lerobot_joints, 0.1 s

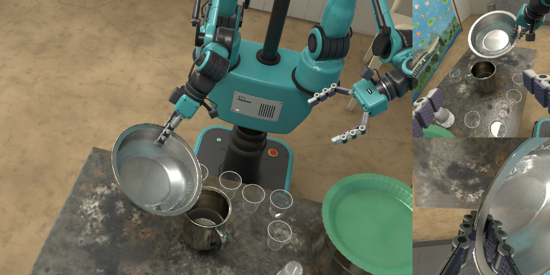R joints -6 9 128 -28 69 96, 547 -237 256, 40 -40 -82, 92 17 36, 11. L joints 25 0 113 61 85 95, 510 159 421, 45 -75 -49, -85 -53 3, 116. Torso joints 125. Camera 1423 -15 1312, -66 -7 -75, -22 97 10
{"right_j1.pos": -6.0, "right_j2.pos": 9.4, "right_j3.pos": 128.4, "right_j4.pos": -28.3, "right_j5.pos": 68.9, "right_j6.pos": 96.2, "right_grip.pos": 9, "left_j1.pos": 25.4, "left_j2.pos": 0.0, "left_j3.pos": 113.1, "left_j4.pos": 60.8, "left_j5.pos": 85.0, "left_j6.pos": 94.7, "left_grip.pos": 100, "t1.pos": 125.0}

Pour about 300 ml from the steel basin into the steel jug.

{"right_j1.pos": -7.4, "right_j2.pos": 9.3, "right_j3.pos": 129.5, "right_j4.pos": -30.4, "right_j5.pos": 68.3, "right_j6.pos": 98.3, "right_grip.pos": 0, "left_j1.pos": 25.4, "left_j2.pos": 0.0, "left_j3.pos": 113.1, "left_j4.pos": 60.9, "left_j5.pos": 85.1, "left_j6.pos": 94.7, "left_grip.pos": 100, "t1.pos": 125.1}
